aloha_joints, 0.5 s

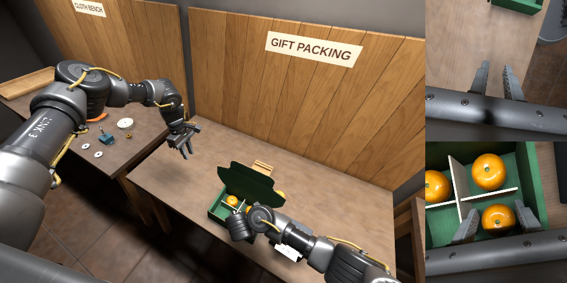R joints 36 5 -76 77 -49 -78 -42, 465 -26 29, 44 -13 -89, -30 -96 0, 61. L joints 91 26 -122 67 -53 26 -150, 612 255 219, -7 -24 -97, -96 29 0, 25. Torso joints 942. Base. Head 15 45. Camera 129 21 820, 68 18 -71, 26 -97 0
[1.594, 0.447, -2.136, 1.161, -0.931, 0.459, -2.626, 0.22, 0.627, 0.090, -1.327, 1.347, -0.852, -1.365, -0.731, 0.55, 0.942, 0.000, 0.000, 0.000, 0.260, 0.786]

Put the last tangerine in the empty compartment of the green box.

[1.594, 0.447, -2.135, 1.162, -0.931, 0.458, -2.626, 0.22, 0.495, 0.085, -0.978, 1.530, -1.137, -1.557, -0.814, 0.55, 0.942, 0.000, 0.000, 0.000, 0.260, 0.788]
